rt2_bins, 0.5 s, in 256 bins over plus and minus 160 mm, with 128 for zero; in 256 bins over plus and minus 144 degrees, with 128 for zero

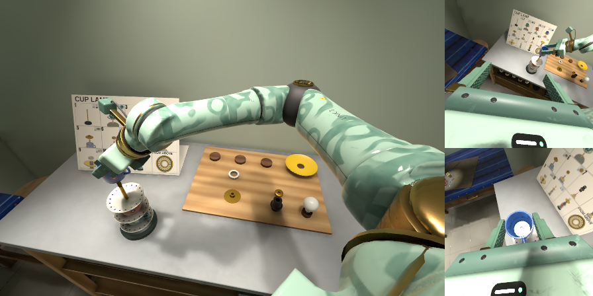R 562 -55 269, 62 43 -65, 57 -82 0, 55. L 386 278 469, 70 -48 -53, -56 -83 1, 110. Base. Head -39 40. Camera 135 -54 597, 59 -48 -64, -63 -78 0

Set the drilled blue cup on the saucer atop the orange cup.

0 128 128 121 128 128 128 150 128 128 128 128 128 128 0 128 128 128 128 128
